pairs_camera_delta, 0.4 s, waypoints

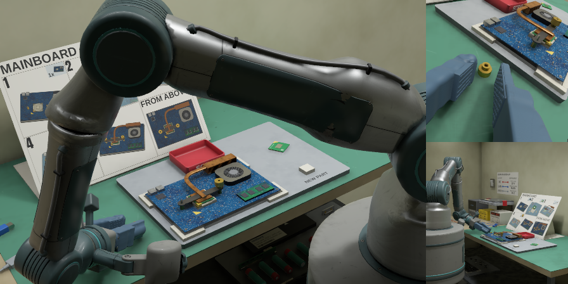R -144 161 1129, 41 -8 91, 90 17 -39, 26. Camera 710, -5 -87 -49

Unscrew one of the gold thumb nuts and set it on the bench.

position x=+6 y=-13 z=+19 rotation rx=-2.4 ry=+3.7 rz=-6.3
